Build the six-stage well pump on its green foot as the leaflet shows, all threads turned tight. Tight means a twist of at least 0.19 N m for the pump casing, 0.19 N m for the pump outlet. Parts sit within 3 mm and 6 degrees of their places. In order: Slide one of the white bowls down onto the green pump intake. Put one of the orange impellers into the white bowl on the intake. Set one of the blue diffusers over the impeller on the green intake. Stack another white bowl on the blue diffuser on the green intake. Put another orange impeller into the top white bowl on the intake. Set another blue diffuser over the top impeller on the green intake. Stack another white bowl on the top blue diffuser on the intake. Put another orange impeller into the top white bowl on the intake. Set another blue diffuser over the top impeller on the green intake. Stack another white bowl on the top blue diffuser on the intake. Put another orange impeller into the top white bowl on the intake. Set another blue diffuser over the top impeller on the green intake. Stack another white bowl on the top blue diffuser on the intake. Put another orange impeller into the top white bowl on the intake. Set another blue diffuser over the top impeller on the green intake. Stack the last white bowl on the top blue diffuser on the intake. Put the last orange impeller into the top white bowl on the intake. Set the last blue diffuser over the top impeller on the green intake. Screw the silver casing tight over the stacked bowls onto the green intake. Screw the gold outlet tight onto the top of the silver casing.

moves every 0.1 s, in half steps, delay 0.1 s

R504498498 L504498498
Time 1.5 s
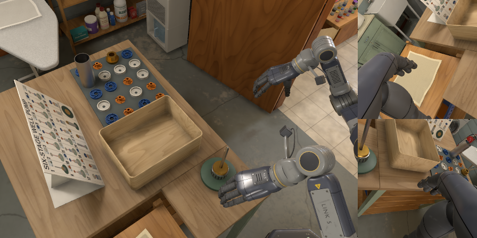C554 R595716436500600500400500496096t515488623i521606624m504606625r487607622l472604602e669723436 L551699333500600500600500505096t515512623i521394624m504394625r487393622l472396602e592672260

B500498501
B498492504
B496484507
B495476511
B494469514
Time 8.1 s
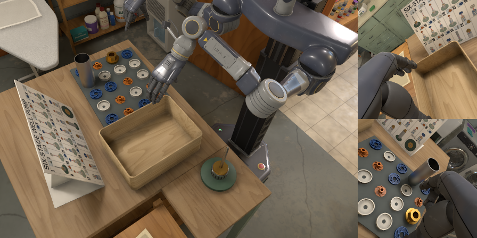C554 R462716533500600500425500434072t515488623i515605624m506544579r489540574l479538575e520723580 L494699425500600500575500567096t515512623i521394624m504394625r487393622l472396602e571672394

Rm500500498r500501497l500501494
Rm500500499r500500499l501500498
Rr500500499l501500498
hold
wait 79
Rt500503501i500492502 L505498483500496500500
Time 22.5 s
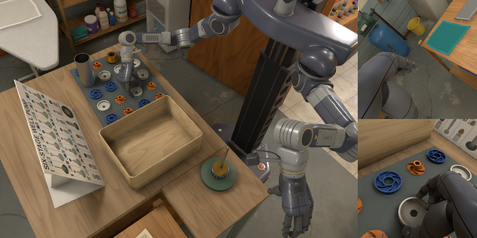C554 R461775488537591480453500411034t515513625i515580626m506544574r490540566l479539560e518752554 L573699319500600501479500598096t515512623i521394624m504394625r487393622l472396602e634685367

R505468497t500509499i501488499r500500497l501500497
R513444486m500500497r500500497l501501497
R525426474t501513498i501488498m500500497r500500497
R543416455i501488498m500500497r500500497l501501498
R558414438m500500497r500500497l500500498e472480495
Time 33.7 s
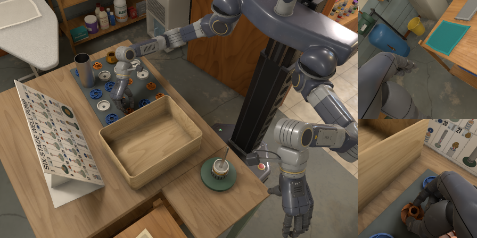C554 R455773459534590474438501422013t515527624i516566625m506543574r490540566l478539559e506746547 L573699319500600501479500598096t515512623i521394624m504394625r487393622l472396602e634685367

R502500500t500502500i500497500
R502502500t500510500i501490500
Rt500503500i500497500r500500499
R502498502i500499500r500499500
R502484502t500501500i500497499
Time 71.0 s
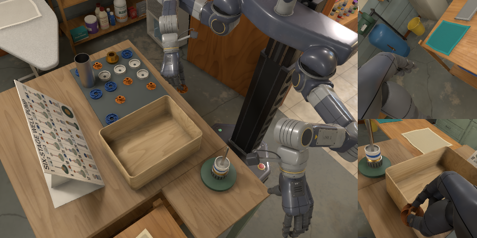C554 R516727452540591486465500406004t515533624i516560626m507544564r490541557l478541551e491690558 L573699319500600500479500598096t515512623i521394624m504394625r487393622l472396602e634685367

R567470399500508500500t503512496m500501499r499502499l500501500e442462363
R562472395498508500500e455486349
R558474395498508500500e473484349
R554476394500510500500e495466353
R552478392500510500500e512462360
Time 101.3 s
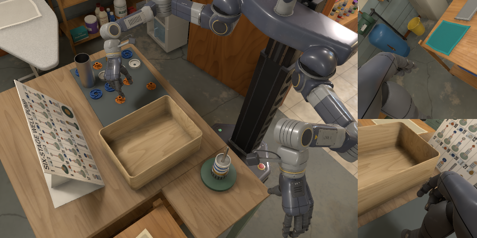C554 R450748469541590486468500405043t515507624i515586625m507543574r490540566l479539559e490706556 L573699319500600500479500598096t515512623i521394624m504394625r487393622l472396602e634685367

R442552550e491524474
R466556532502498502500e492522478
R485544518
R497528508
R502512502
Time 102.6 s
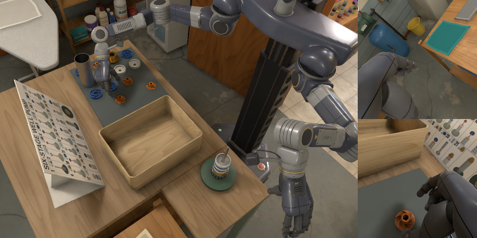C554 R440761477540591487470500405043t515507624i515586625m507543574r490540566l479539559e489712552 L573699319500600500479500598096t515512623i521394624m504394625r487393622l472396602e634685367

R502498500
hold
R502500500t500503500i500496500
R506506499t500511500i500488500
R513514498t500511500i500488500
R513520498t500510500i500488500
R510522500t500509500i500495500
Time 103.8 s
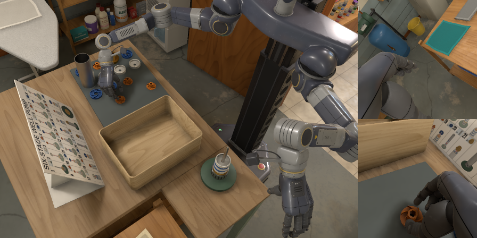C554 R443771476540591487470500405014t515525624i516564625m506543573r490540565l478539559e491718552 L573699319500600500479500598096t515512623i521394624m504394625r487393622l472396602e634685367

R502516500t500501500i500503500m500500501r500500501l500500501
R502508500
R502500500500500500500
hold
Ri499500500
R502498502t500503500i499498500
R502500502t500511500i500490500e496494497
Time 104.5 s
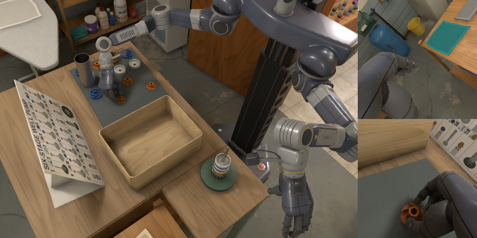C554 R443773476540591487470500405014t515527624i515567625m506543574r490540566l478539560e491719551 L573699319500600500479500598096t515512623i521394624m504394625r487393622l472396602e634685367

Rt500503500i500497500r500500499l501500499
R502500500i500498500l501500500
R504498501t500501499i500497499
R506486499t501506498i501493498m500500498r500500499l500500499
R509472494t501511498i502489497m500500497r500500497l500500497
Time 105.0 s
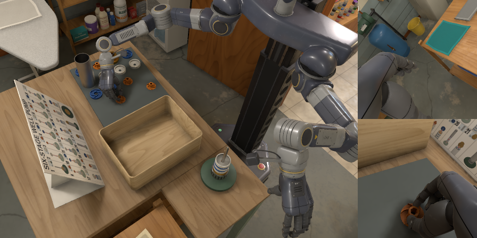C554 R443772476541591487470500405006t515532624i516561625m506543574r490540565l479539559e491718552 L573699319500600500479500598096t515512623i521394624m504394625r487393622l472396602e634685367

R521456484t501511498m500500497
R536442472500502500500m500500497r500500497l501500497
R550430458500504500500t501510497i501490497m500500497r500500497e501466518
R564424449500504500500m500500497l501501498e497456516
R574422440500504500500m500500497r500500497l500500498e496458509
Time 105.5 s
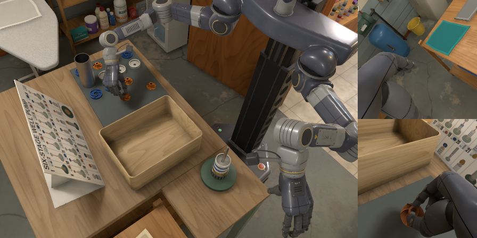C554 R454756467540591486468500405004t515533624i516560625m507544569r490540561l479540555e492710557 L573699319500600500479500598096t515512623i521394624m504394625r487393622l472396602e634685367

R577424437500506498500e494460501
R579428433498508498500m500500497r500501497l500500498e489454492
R582434432498508500500e488450488
R584438430500508500500m500500497l500501498e484446479
R586440430500508500500r499501499e482440464
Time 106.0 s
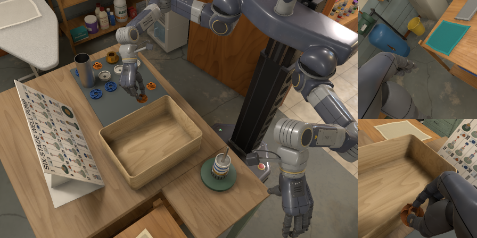C554 R476737448539591484461500408004t515533624i516560625m507544565r491541557l479540552e489697555 L573699319500600500479500598096t515512623i521394624m504394625r487393622l472396602e634685367

R588444429498508500500e483436458
R589450427498508498500m500501498r499501499l500501499e482442444
R589454425500506498500e476472431
R591460425500508500500e476488422
R591466423498508500500e478494411
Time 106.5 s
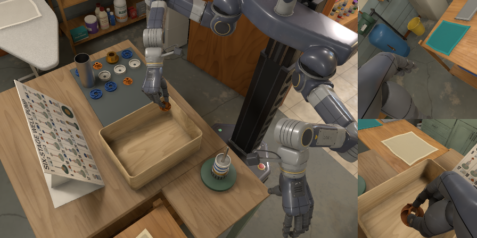C554 R498725429538591482456500410005t515533624i516560625m507545562r490542556l478541551e485685543 L574699319500600500479500598096t515512623i521394624m504394625r487393622l472396602e634685367

R593470424498508500500e486480400
R594476422500508498500
R596480422500508498500
R596486422498508500500e519456386
R594490422498508500500e529460385
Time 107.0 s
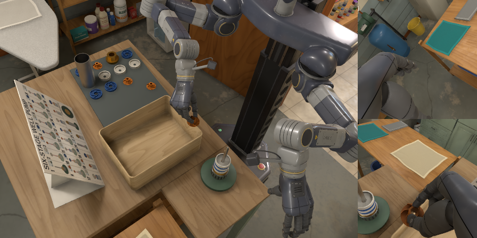C554 R526718405537591479449500414005t515533624i516560625m507545562r490542556l478542551e484675509 L574699319500600500479500598096t515512623i521394624m504394625r487393622l472396602e634685367

R591494425498506500500e534486384
R586500430500506500500e532516390
R571504444
R555504457
R536504472
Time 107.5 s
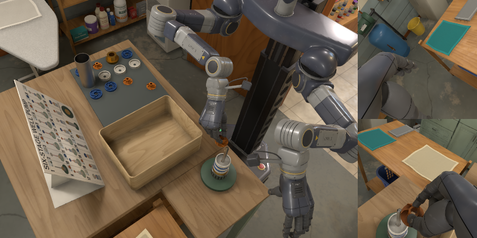C554 R547718386536591478446501416005t515533624i516560625m507545562r490542556l478542551e493675483 L574699319500600501479499598096t515512623i521394624m504394625r487393622l472396602e634685367

R521502486
R509500496
hold
hold
hold
hold
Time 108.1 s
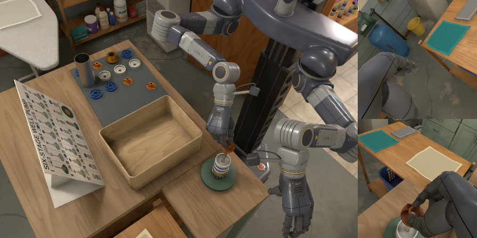C554 R550719384536591477446500416005t515533624i516560625m507545562r490542556l478542551e495676479 L574699319500600501479499598096t515512623i521394624m504394625r487393622l472396602e634685367

hold
R499500506
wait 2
R501498504
hold
R501498504500502500500
R501498504498514500500e509486496
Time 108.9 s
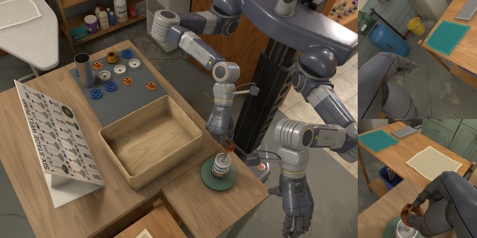C554 R550719384536591477446500416005t515533624i516560625m507545562r490542556l478542551e495675480 L574699319500600501479499598096t515512623i521394624m504394625r487393622l472396602e634685367

R501502506498524500500
R501506504500516502500
R501512504
R499516504500502500500
R499522504
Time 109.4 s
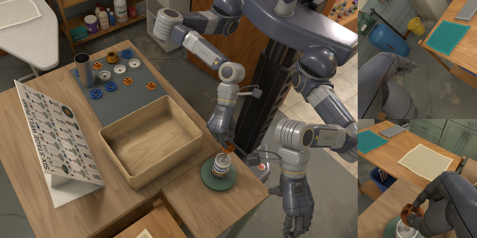C554 R550721385533591473437500423005t515533624i516560625m507545562r490542556l478542551e497674478 L574699319500600501479499598096t515512623i521394624m504394625r487393622l472396602e634685367

R502536502
R502550502e498522491
R501562504e495526493
R501568504e498534489
R499564504e498536491
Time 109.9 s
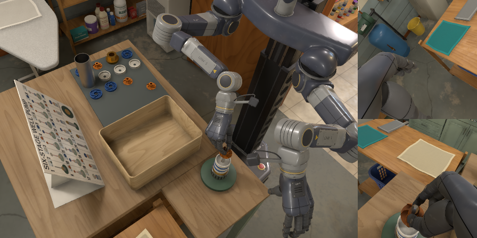C554 R550734385533591473436500423004t515533624i516560625m507545562r490542556l478542551e496680476 L574699319500600501479499598096t515512623i521394624m504394625r487393622l472396602e634685367

R499554504e499530492
R499536504
R500520502
R500510502
hold
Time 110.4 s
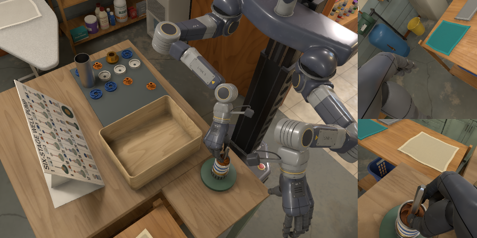C554 R550746385533590473436500423004t515533624i516560625m507545562r490542556l478542551e496686475 L574699319500600501479499598096t515512623i521394624m504394625r487393622l472396602e634685367

hold
hold
R501496504t501505499i501495499
R501494504t501500500i500499500
R499492504t500498500i500501500
R497490506t500497500i500502500
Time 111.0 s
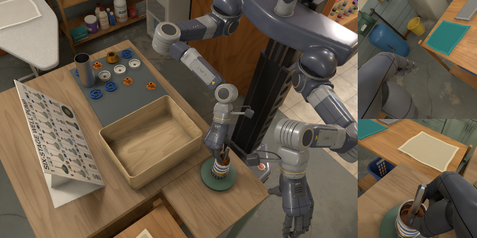C554 R550745385533591473436500423007t515532624i515561626m507545562r490542556l478542551e496685475 L574699319500600501479499598096t515512623i521394624m504394625r487393622l472396602e634685367

R489484514t500497500i500504500
R479480527t500493500i500508500m500500502r500499502l500499501
R463480548500502500500t500485500i499516500m500499507r501497503l501497503e473478550
R447480566500506500500t500479500i499520500m500499509r500499506l501498505e465478569
R430482583500512500500m499499507r500500504e461484588
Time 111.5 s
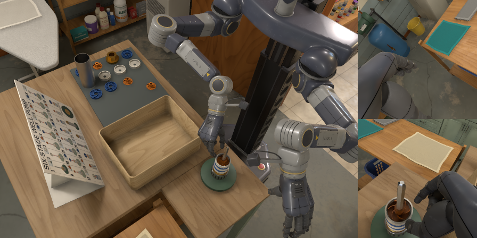C554 R542740394532591472434500425030t515516624i515578626m507544569r490540560l479539554e490681486 L574699319500600501479499598096t515512623i521394624m504394625r487393622l472396602e634685367

R420486593500516500500i500508500m499500505r500499503l500500502e462482607
R413490598500518500500r500500502l500500502e470482619
R411492596500520498500m500500502r500500502e480486622
R407496595500522498500r500500502e490504622
R408500593502524500500r500500502l501500502e491530626
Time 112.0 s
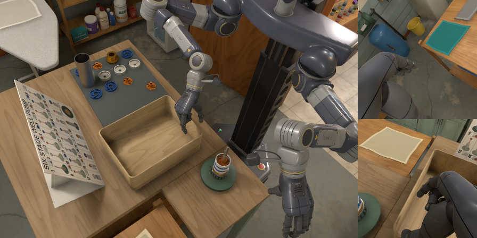C554 R517738419527590466422500438043t515507624i515586626m506543574r490540564l478539557e483678519 L574699319500600501479499598096t515512623i521394624m504394625r487393622l472396602e634685367

R408504593502524500500r500500502e502554622
R406508590500524500500e516548623
R404512590500524500500l500500501e529530617
R404514590500524502500e541512609
R406518589500524502500e546510594
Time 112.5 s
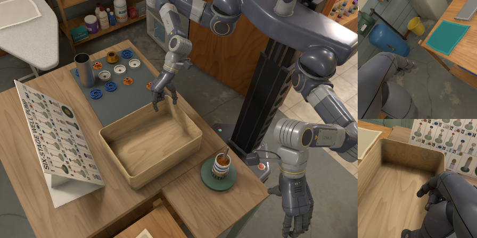C554 R490740444518590461410500457043t515507624i515586626m506543574r490540566l479539559e488688552 L573699319500600500479500598096t515512623i521394624m504394625r487393622l472396602e634685367

R408522589500524500500e550512584
R409526587500524500500e548512570
R409530587502524500500e544514559
R407530587502524500500e540516548
R409532587500524500500e536516537
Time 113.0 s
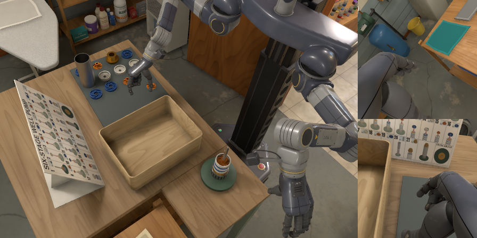C554 R464748467509591458402500479043t515507624i515586626m506543574r490540566l479539559e502691572 L573699319500600501479500598096t515512623i521394624m504394625r487393622l472396602e634685367

R411536585500524500500e531518532
R411536583500522502500e521516518
R414536582500518502500e516514515
R418536579500514500500e508514510
R433532565500510500500e502514502
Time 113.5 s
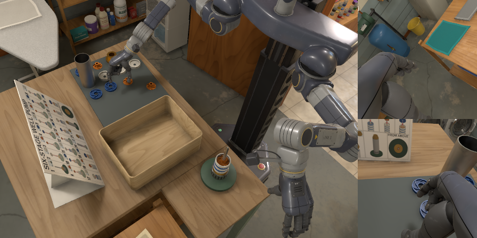C554 R439758490502590457400500497043t515507624i515586626m506543574r490540566l479539559e508695578 L573699319500600500480500598096t515512623i521394624m504394625r487393622l472396602e634684367

R448526549e498512500
R465516534e496506497
R480508521502502502500e494502497
R492502509e496502497
hold
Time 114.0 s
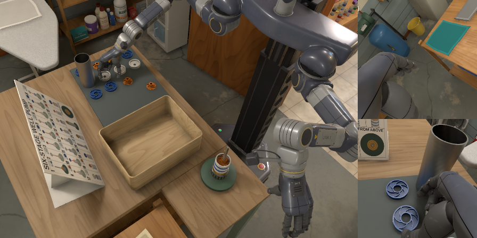C554 R430763498500591458400500500043t515507624i515586626m506543574r490540566l479539559e508697578 L573699319500600500479500598096t515512623i521394624m504394625r487393622l472396602e634685367

hold
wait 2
R504500499
R505500497
hold
hold
